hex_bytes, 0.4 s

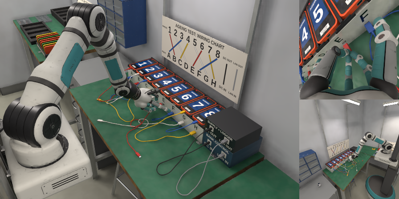R 23 807 1127, 61 69 39, -63 72 -29, 1, tips 0 -6 144, 89 -29 145, 8 6 145, -7 6 145, -89 -29 145. Base. Camera 861, -1 57 82, 100 1 0

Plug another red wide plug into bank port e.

80681682C800800800FF6800800800800800800800800800800800800800800800800800800
